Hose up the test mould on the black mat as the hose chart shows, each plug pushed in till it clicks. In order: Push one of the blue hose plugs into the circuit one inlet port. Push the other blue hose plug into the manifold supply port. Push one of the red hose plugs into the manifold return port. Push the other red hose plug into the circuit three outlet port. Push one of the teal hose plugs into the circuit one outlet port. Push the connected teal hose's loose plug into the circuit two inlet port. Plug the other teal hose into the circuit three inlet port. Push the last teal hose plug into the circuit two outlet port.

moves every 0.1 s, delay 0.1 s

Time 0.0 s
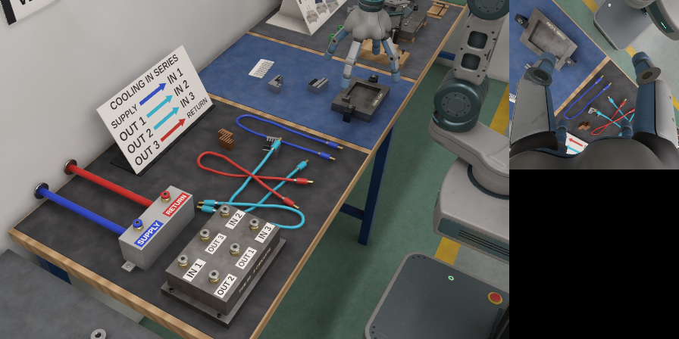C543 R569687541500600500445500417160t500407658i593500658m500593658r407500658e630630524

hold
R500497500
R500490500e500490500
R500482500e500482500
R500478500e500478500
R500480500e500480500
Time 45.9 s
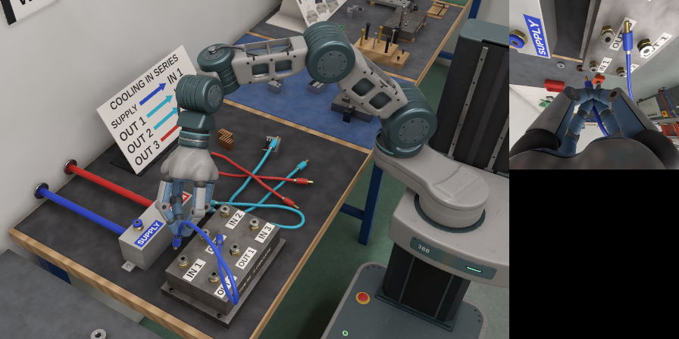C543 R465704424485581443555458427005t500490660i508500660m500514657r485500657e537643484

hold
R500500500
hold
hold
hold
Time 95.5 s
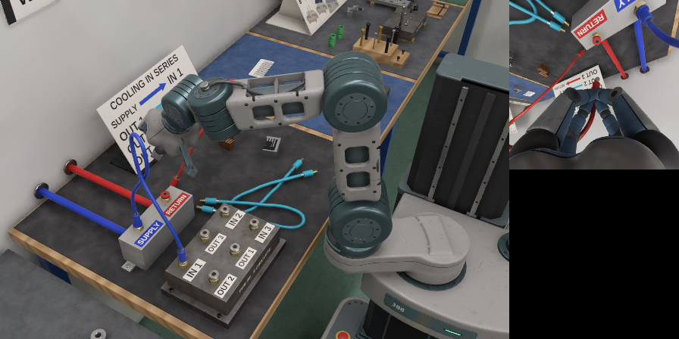C543 R452690469468579552414453520000t500493659i509500660m500513656r488500656e538622420

R497520489500501497500
R498520490499501497500
R499519492498500497500
R499516493498500496500
R499512495498501497500
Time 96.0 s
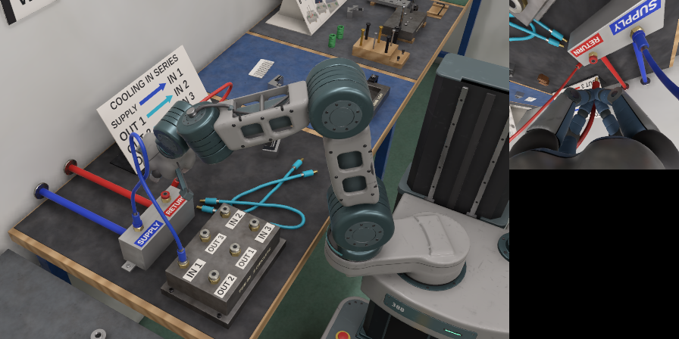C543 R451700464473581552412457521000t500493659i509500660m500513656r488500656e532623418

R500508497499501498500
hold
hold
hold
R500500500
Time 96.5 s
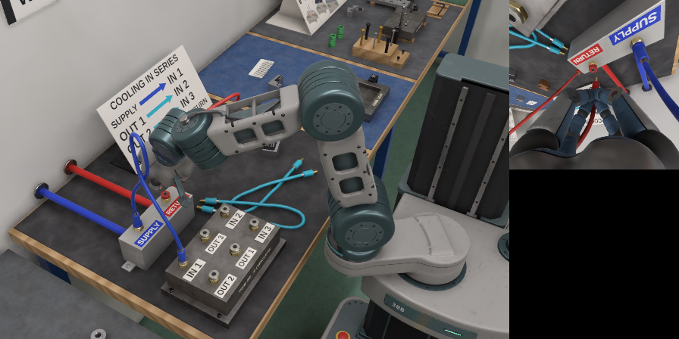C543 R451704462476583551411460523000t500493659i509500660m500513656r488500656e529624417

hold
hold
hold
hold
hold
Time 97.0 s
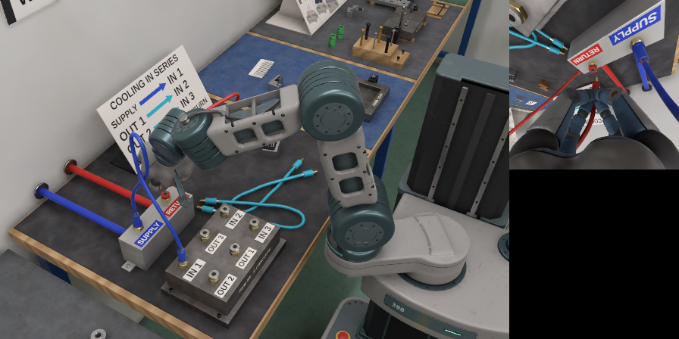C543 R451704462476583551411460523000t500493659i509500660m500513656r488500656e529624417

hold
hold
hold
hold
hold
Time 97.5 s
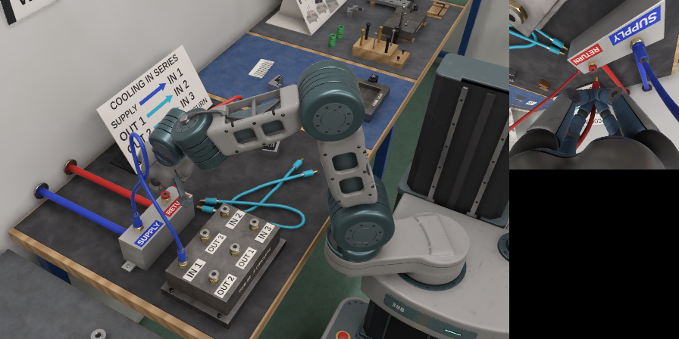C543 R451704462476583551411460523000t500493659i509500660m500512656r488500656e529624417

hold
hold
R500500500500500499500
R500501500499500496500m500459463
R500503501498500493500
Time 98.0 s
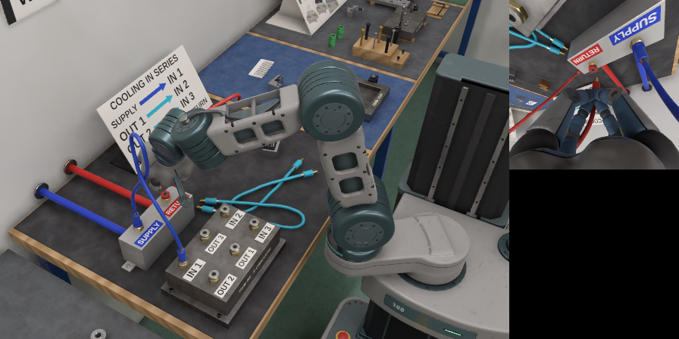C543 R451704462476583550411460523000t500493659i509500660m500512656r488500656e529624417

R500504502497500492500
R501504502497500492500
hold
hold
hold
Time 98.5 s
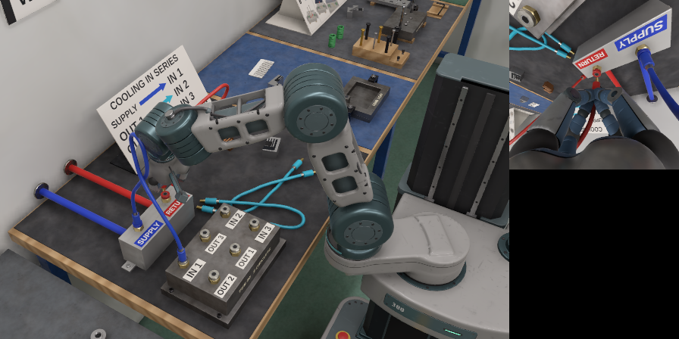C543 R451706463486587547407472524000t500493659i509500660m500512656r488500656e524626419

hold
hold
hold
hold
hold
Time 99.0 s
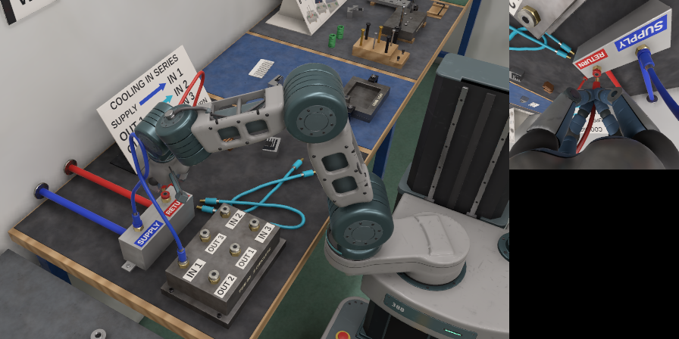C543 R451706463486587547407472524000t500493659i509500660m500512656r488500656e524626419

hold
hold
hold
hold
hold
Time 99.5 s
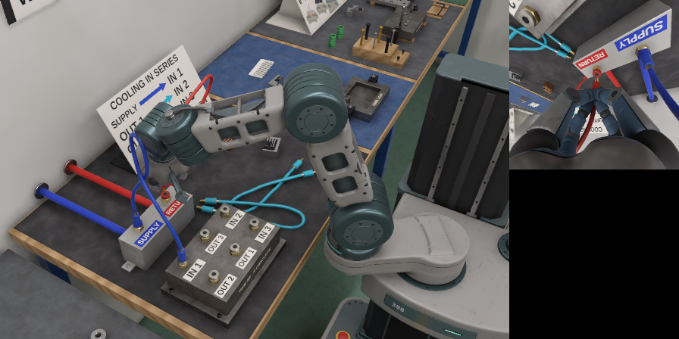C543 R451706463486587547407472524000t500493659i509500660m500512656r488500656e524626419

hold
hold
R501504500501500499500
R502508499
R501508500
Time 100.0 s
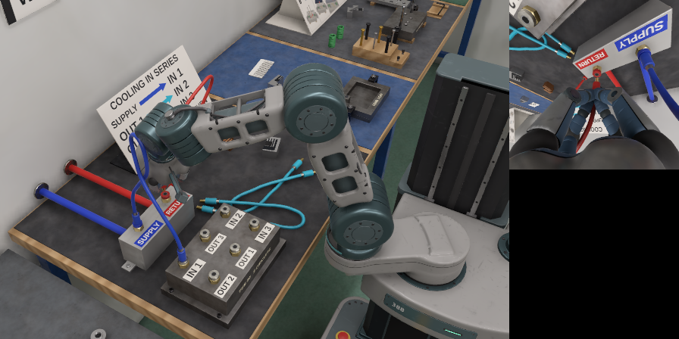C543 R451707463486587547407472524000t500493659i509500660m500512656r488500656e523626419

R500504502
R499502503500500499500
R499502502
R498502501501500499500
R499502500
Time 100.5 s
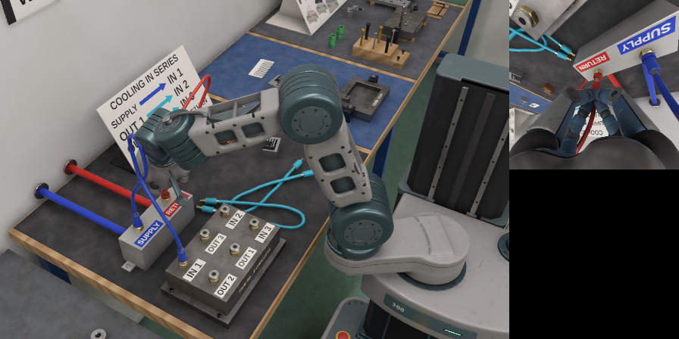C543 R451709464488587547407474524000t500493659i509500660m500512656r488500656e522627419

R500503499501500499500
R500504499
R500503500
R500504500
hold
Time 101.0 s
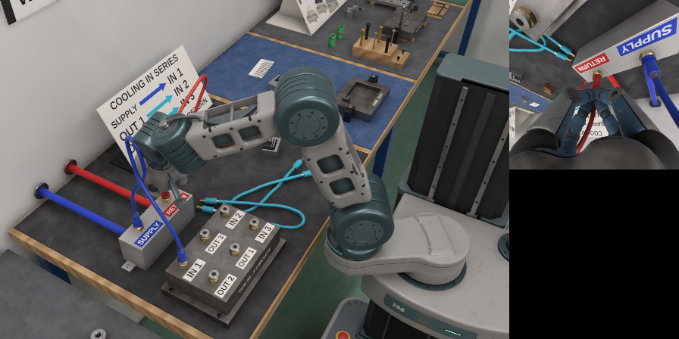C543 R451710463488587548406474524000t500493659i509500660m500512656r488500656e520627418

hold
hold
R501508501
R501514500
R500515500
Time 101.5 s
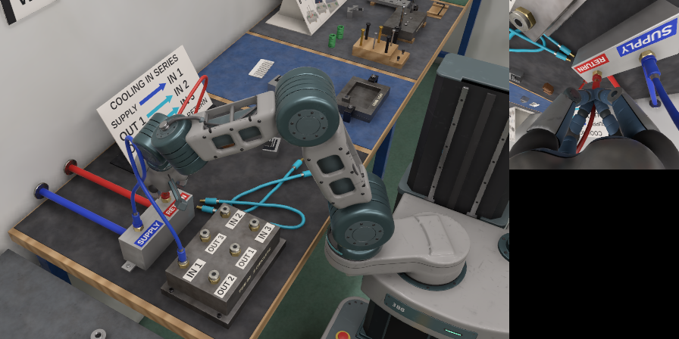C543 R451711463488587548406474524000t500493659i509500660m500512656r488500656e520628418

R500516501
R500518501
R501516500
R501517501
Rt500533474i453500456m500463468r539500467
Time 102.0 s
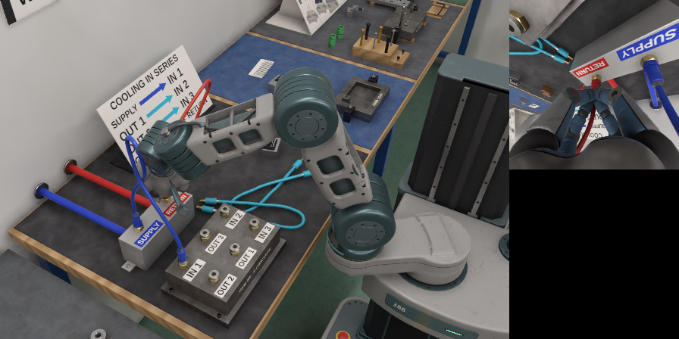C543 R451714463487586549407472524000t500494659i509500660m500512655r488500656e519628418

R500516501t500530478i456500463m500467474r535500473
Rt500527482i460500469m500471479r531500478
Rt500524484i465500474m500475483r526500482
Rt500520488i470500480m500480488r521500487
Rt500516491i475500485m500486492r516500491
